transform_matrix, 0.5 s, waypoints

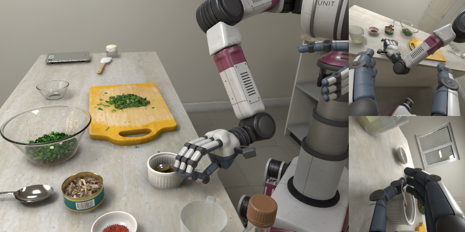R 685 -207 63, 94 -31 -15, 5 -31 95, 0, tips 0 -8 144, 23 4 146, 0 5 147, -23 3 146. L 438 -31 273, 46 -80 -39, -75 -58 32, 126, tips 0 76 145, 23 -74 147, 0 -74 147, -23 -74 147. Camera 1158 76 473, -74 -50 -45, -57 82 2
right matrix: 0.343 0.048 0.938 0.685 0.897 -0.312 -0.312 -0.207 0.277 0.949 -0.150 0.063; gripper: 0.000; thumb: 0.000 -0.008 0.144; index: 0.023 0.004 0.146; middle: 0.000 0.005 0.147; ring: -0.023 0.003 0.146
left matrix: 0.483 -0.748 0.456 0.438 -0.146 -0.582 -0.800 -0.031 0.864 0.320 -0.390 0.273; gripper: 0.126; thumb: 0.000 0.076 0.145; index: 0.023 -0.074 0.147; middle: 0.000 -0.074 0.147; ring: -0.023 -0.074 0.147

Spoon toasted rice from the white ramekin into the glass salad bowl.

right matrix: 0.343 0.047 0.938 0.684 0.897 -0.311 -0.313 -0.207 0.277 0.949 -0.149 0.073; thumb: 0.000 -0.004 0.142; index: 0.023 0.001 0.145; middle: 0.000 0.001 0.145; ring: -0.023 0.002 0.145
left matrix: 0.482 -0.748 0.456 0.438 -0.146 -0.582 -0.800 -0.030 0.864 0.319 -0.390 0.273
